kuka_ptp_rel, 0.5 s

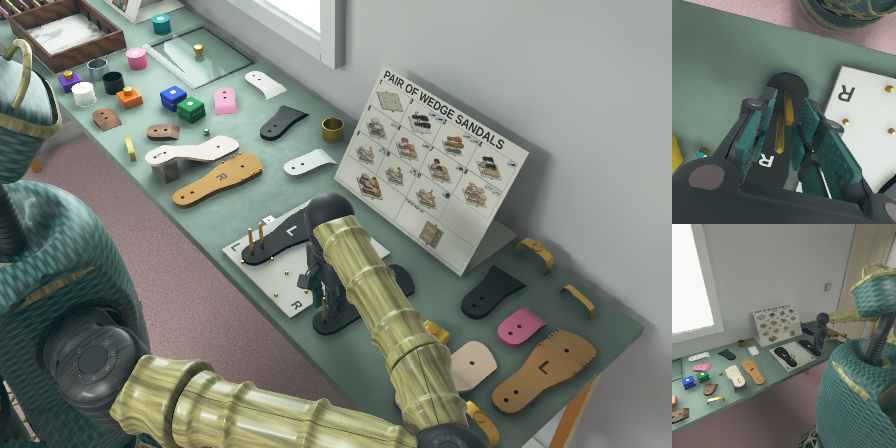R joints 105 64 85 137 -80 -91 77, 500 -224 63, 0 0 -100, 7 100 0, 27. Torso joints 474. Base. Camera -60 -898 1138, 46 54 -70, 76 -65 0

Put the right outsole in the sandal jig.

PTP_REL {A1 -0.07, A2 -0.08, A3 -0.14, A4 -0.01, A5 -0.14, A6 0.13, A7 0.05}
GRIP(14.7)
